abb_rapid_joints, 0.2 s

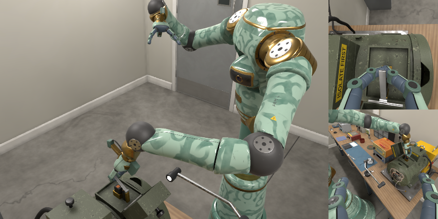R joints 45 50 -18 119 121 -80 50, 312 -97 1451, -6 90 -44, 99 11 10, 83, tips 0 -50 96, 0 49 97. L joints 47 54 -50 89 -114 64 -111, 475 254 1213, 42 -20 -88, -69 -70 -17, 0, tips 0 3 97, 0 -1 95. Torso joints 706. Camera 398 795 1736, -8 -85 -51, -100 10 -1
T_ROB_R: MoveAbsJ [45.3,50.2,-17.6,119.0,120.6,-80.4,49.8], vmax, fine, tool0;
T_ROB_R: g_MoveTo 83.2;
T_ROB_R: Set_thumb [0.0,-49.5,96.5];
T_ROB_R: Set_index [0.0,49.0,96.9];
T_ROB_L: MoveAbsJ [47.3,54.3,-50.1,89.2,-113.9,64.4,-111.1], vmax, fine, tool0;
T_ROB_L: g_MoveTo 0.0;
T_ROB_L: Set_thumb [0.0,2.6,96.5];
T_ROB_L: Set_index [0.0,-0.9,94.6];
Set_torso [706.4];

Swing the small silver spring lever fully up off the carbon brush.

T_ROB_R: MoveAbsJ [45.4,50.2,-17.7,118.9,120.5,-80.4,49.7], vmax, fine, tool0;
T_ROB_L: MoveAbsJ [47.5,57.3,-49.0,92.1,-111.9,65.8,-110.9], vmax, fine, tool0;
T_ROB_L: Set_thumb [0.0,-23.4,74.0];
T_ROB_L: Set_index [0.0,28.5,64.7];
